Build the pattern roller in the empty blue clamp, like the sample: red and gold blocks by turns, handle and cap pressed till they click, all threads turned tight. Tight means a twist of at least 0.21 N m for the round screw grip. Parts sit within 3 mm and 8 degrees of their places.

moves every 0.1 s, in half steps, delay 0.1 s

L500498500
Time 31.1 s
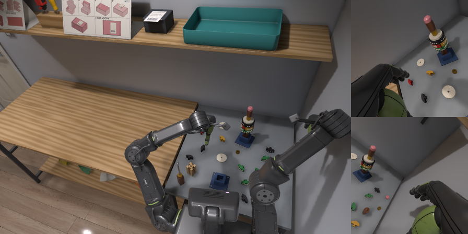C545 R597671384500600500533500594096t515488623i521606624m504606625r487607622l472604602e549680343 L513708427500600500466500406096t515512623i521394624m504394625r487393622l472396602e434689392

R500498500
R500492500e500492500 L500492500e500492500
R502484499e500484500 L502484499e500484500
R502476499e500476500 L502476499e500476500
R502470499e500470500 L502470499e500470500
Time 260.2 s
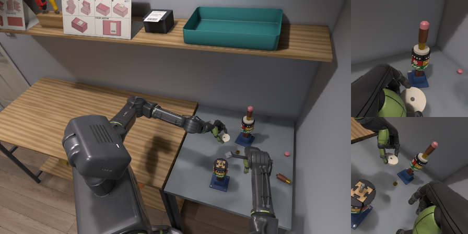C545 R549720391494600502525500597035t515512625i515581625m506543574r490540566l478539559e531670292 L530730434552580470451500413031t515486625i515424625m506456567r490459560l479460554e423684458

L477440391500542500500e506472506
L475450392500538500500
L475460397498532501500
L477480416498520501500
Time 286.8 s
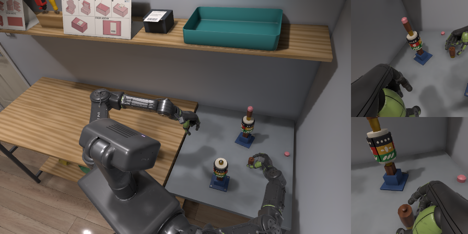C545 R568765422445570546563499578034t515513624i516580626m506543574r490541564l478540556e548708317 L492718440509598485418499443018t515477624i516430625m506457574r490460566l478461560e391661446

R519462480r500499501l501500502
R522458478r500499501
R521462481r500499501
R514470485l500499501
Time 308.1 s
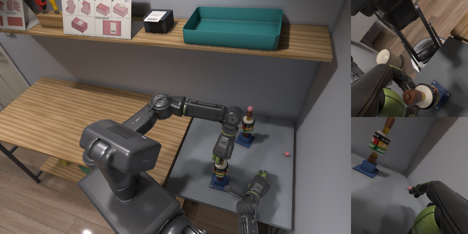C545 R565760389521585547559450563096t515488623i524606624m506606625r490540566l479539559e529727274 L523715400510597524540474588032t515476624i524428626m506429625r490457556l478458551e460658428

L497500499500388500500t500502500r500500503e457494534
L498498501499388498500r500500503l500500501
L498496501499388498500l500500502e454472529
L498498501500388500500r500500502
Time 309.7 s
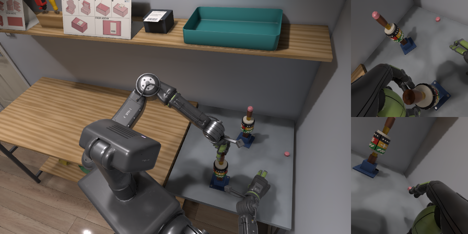C545 R565760389521586547559450563096t515488623i524606624m506606625r490540566l479539559e529727274 L522715399490597476467474409034t515478624i524428625m506429625r490460563l479461557e456631423

L495500499500388500500
L496498500500400500500
L496498500500418500500e523530492
L496498498500450500500
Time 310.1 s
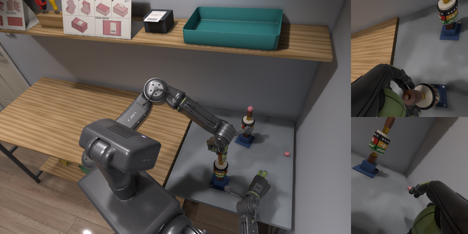C545 R565760388521586547559450563096t515488623i524606624m506606625r490540566l479539559e529727274 L523715399508597476537475410034t515478624i524428625m506429625r490460563l479461557e463633417

hold
L497498499
L497498499500500500500
Lt500495500i500504500m500504500r500500503l500500502
Lm500505500
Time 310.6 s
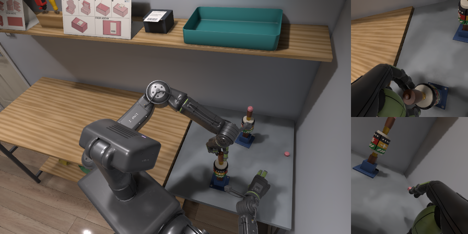C545 R565760389521585547559450563096t515488623i524606624m506606625r490540566l479539559e529727274 L522715399510597477544475414032t515477624i524429625m506429625r490460564l479461558e464635417

Lt500495500i500499500m500499500l500500502
L497498499t500496500m500499500
Lt500498499i500502499m500502499
Lt501490497i499507499m500509498r500500498l500500498
Lt502482494i499512498m500513496r500500497
Lt502478492i499512497m500513495l501500497
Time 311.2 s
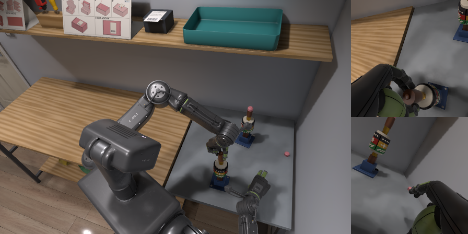C545 R565760388521586547559450563096t515488623i524606624m506606625r490540566l479539559e529727274 L522715399510597477544475414025t515471624i524430625m506431625r490460565l479461559e464635417

L497498499499504498500r500500497
L499498498499530498500t502478493r500500497l501499497
L500496500499562498500r500500497
L500498500499588498500m500513496r500500497l500500498
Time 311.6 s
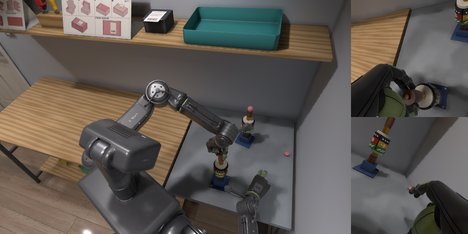C545 R565760389521586547559450563096t515488623i524606624m506606625r490540566l478539559e529727274 L522715399507597476530475408024t515471624i524431625m506431625r490460561l479460555e462634419

L500498500499604498500r500500497l500500498e467494531
L502498499500612500500
L501498497500614500500
L500498496499612498500r499499498l500499498e457512538
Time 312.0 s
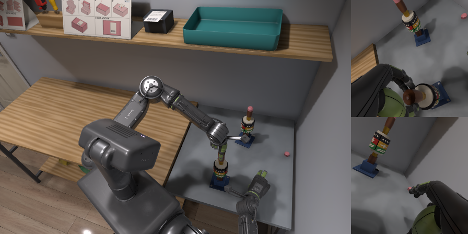C545 R565760389521586547559450563096t515488623i524606624m506606625r490540566l479539559e529727274 L522716399487597478457474413024t515471624i524432625m506431625r491460558l479460553e454634427

L498498497499612498500
L498498497500610500500
L498498497500606500500m499513495r500498499l500499499
L497498495498602501500e482538524
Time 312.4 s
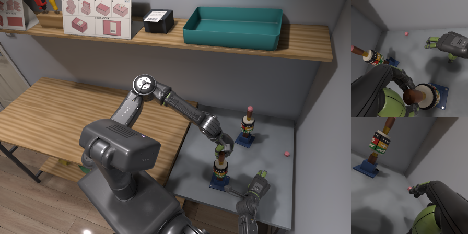C545 R565760389521586547559450563096t515488623i524606624m506606625r490540566l478539559e529727274 L522716400474596493408473473024t515471624i524432625m506431625r490459557l478459551e447640434

L495498496500600500500
L496498498500600500500
L496498498500602500500
L496498498501604502500
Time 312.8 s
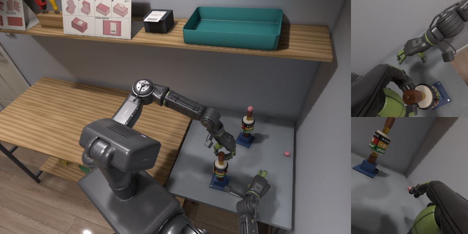C545 R565760389521586547559450563096t515488623i524606624m506606625r490540566l479539559e529727274 L522716400476596511414473543024t515471624i524432625m505431625r490457556l478458551e446650437

L495498499503608501500
L495498499500612500500
L495498499500614500500e541526474
L493498500502614499500
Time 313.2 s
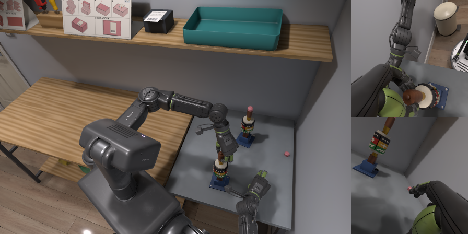C545 R565760389521586547559450563096t515488623i524606624m506606625r490540566l478539559e529727274 L522716400491597524472474592024t515471624i524432625m505431625r490457556l478458551e453658433

L494498501502614499500
L494498501502614499500e550504462
L494498501502614499500
L495498503502614499500
